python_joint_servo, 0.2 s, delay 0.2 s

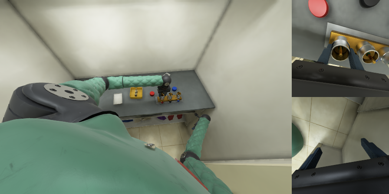R joints 17 -8 14 57 -12 -72 -80, 732 -233 577, 0 0 -100, 95 -30 0, 110. L joints 35 43 -59 104 50 -88 93, 671 219 893, 0 0 -100, 67 -74 0, 46. Torso joints 930. Base. Head 34 55. Camera 123 44 1677, 46 31 -83, 56 -83 0
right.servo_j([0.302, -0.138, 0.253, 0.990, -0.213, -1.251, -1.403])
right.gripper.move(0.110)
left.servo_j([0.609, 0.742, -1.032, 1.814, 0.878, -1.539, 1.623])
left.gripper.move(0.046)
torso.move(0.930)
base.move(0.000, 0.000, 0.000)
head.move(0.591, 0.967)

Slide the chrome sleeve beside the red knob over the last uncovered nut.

left.servo_j([0.600, 0.736, -1.035, 1.796, 0.873, -1.523, 1.616])
left.gripper.move(0.036)
